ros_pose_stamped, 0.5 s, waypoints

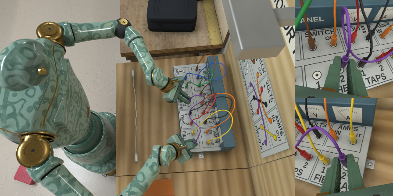R 644 -195 107, 68 32 -66, 42 -91 0, 12. L 645 8 105, 69 -32 -65, -42 -91 -1, 12. Base. Camera 513 -391 1109, -5 39 -92, 100 -6 -8
right_pose: {position: {x: 0.6439, y: -0.1955, z: 0.1068}, orientation: {x: -0.889, y: -0.196, z: -0.403, w: 0.090}}
right_gripper: {position: 0.0119}
left_pose: {position: {x: 0.6452, y: 0.0082, z: 0.1052}, orientation: {x: 0.885, y: -0.198, z: 0.411, w: 0.089}}
left_gripper: {position: 0.0119}
base: {forward: 0.0000, left: 0.0000, turn_left: 0.000}

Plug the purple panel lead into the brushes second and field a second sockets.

right_pose: {position: {x: 0.6459, y: -0.1943, z: 0.1040}, orientation: {x: -0.887, y: -0.189, z: -0.412, w: 0.091}}
right_gripper: {position: 0.0000}
left_pose: {position: {x: 0.6463, y: 0.0082, z: 0.1023}, orientation: {x: 0.884, y: -0.193, z: 0.416, w: 0.089}}
left_gripper: {position: 0.0000}
base: {forward: -0.0001, left: 0.0000, turn_left: 0.000}
